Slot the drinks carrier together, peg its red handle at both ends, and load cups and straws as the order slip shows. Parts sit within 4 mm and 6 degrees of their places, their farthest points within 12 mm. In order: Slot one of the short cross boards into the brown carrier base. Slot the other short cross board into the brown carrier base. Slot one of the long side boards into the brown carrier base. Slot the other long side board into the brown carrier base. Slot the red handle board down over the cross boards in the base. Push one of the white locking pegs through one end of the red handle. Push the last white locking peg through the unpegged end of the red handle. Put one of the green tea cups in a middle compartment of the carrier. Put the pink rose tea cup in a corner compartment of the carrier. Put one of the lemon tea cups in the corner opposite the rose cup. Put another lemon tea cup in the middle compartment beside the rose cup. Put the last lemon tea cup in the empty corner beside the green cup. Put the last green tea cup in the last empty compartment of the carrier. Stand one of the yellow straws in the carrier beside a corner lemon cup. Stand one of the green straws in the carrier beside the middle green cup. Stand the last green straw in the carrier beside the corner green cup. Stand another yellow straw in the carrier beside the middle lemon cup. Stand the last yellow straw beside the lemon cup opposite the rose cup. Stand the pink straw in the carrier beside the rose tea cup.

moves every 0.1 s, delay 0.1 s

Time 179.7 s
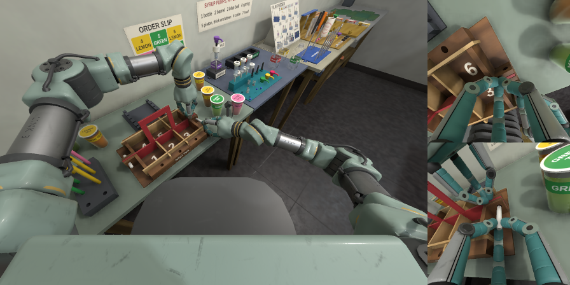C554 R493613360421535551553580527007t500489646i511506646m490506646e602595299 L474608370500600501570500572000t500506646i505496647m494496646e421543324 E500554

R498499502t501505498i496496498m504498498 Lt500489495
R497499502t501504498m503498498
R496499503i497497498m502498498
R496499502499499499500t500503498
R497501501498498497500m502498499
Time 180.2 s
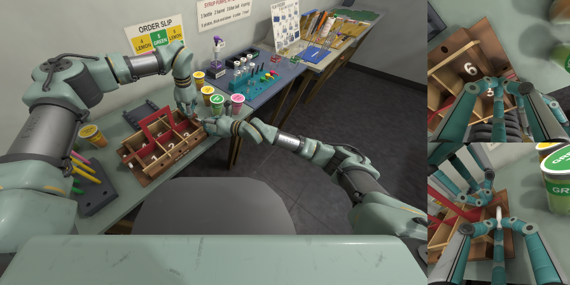C554 R492613361421535551553580527008t500489646i511506647m490506646e601594299 L474608370500600501570499572000t500505647i505496647m494496647e421543324 E500554

R497502500495496495500t500504498i496496498m503498499
R497504501493495493500t500507497i493494496m507496497
R497503501493495493500t500508496i492494495m509495495
R498503501494496494500i491493495m510494494
hold
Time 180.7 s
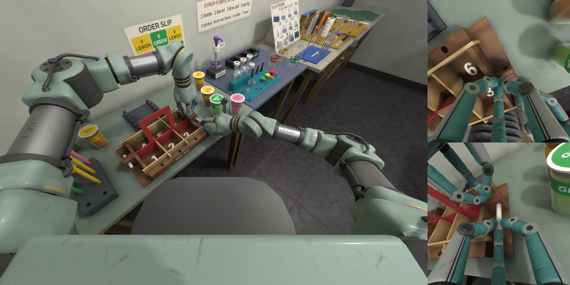C554 R491614361422545543558578524007t500490646i510506646m489506646e601585306 L474608370500600501570499572000t500505647i505496647m494496647e421543324 E500554

R498501500
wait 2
R496501501t500509496i490492494m513492492
R495501502i489492493
R492500504t500509495m514492491
R490500506
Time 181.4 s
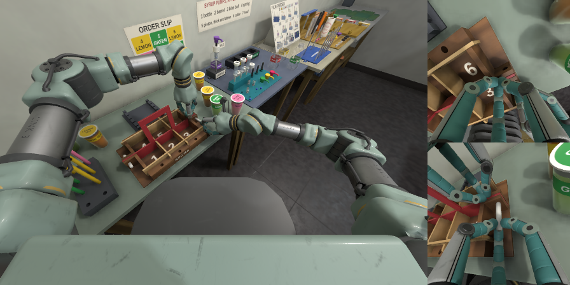C554 R491614362422547541559577523007t500490645i510506645m489506646e600584307 L474608370500600501570499572000t500505647i505496647m494496647e421543324 E500554

R488500509m515491491
R487500510t500510495i487489492m518489488
R486499511t500512494i484486489m521486485 L500507498
R486499510t500514493i481487487m522487485 Lt500490495m512507493
R486499511t500514492i480486486m522487484 Lt500493497i491506495m508505496
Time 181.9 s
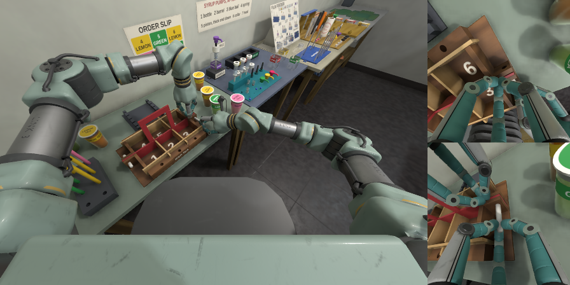C554 R489615364422547541559577523006t500492644i509508645m489507646e597584309 L474608370499600501570499572000t500506647i506496647m494496647e420543324 E500554

R486499511
R485499511t500513493i481485487
R485499511m523486484 Li490506495
R486500510t500514493i480484485m524485483
R488500509
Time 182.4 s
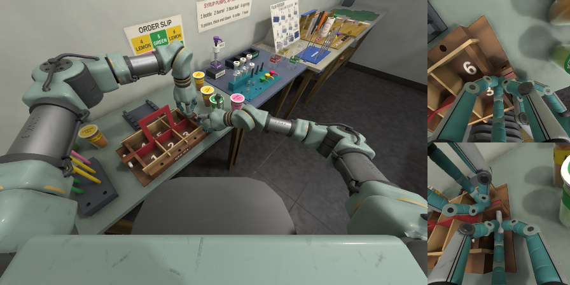C554 R485614367422547541559577523006t500493643i508509645m489507646e594583311 L474608370499600501570499572000t500506647i506496647m494496647e420543324 E500554

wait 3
Rt500513493i482484487m523487484
hold
L500508497
R495501503 L500510497
R496501501t500512493i483485487m522487485 L500513497
R497501500
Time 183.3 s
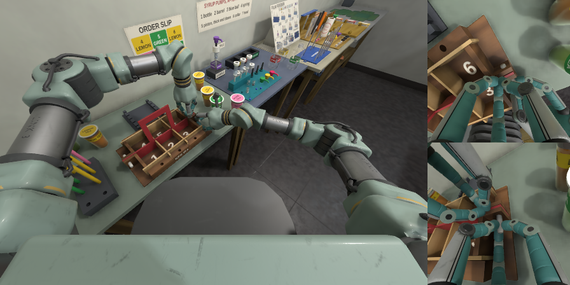C554 R484614368422547541559577523006t500493644i507509645m488507646e592583312 L474608371499600502570499572000t500506647i506496647m494496647e421543324 E500554

R498501500t500509495i487488491m517490489
R498501499t500503498i495496497m506497497
R498501499t500499500i500501500m499500500
Rt500498500i501501500m498501500
Rt500497500i502502500m497502500
Rt500496500i503502500m497502500
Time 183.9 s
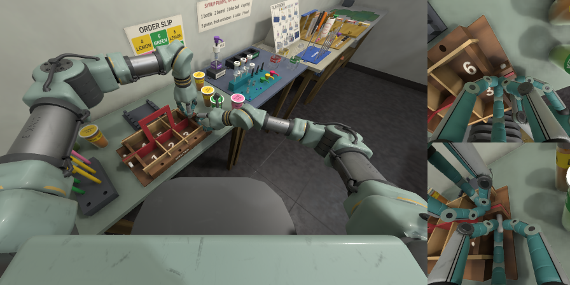C554 R485614368422547541559577523010t500491644i509511645m486508647e593583311 L474608370500600501570499572000t500506647i506496647m494496647e421543324 E500554

R499501499
R503500497
R507500494t500498501i501499500
R510500490
R512500488t500498501i501499500
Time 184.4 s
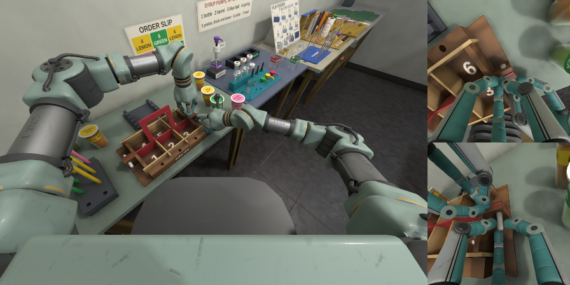C554 R486615366422547541559577523017t500486644i512512645m484509647e595584310 L474608370500600501570499572000t500506647i506496647m494496647e421543324 E500554

R514500487t500498501
R514501487m499500500
R512501488
R510501490t500501501i500496501m503498500
Rt500502501m504498500
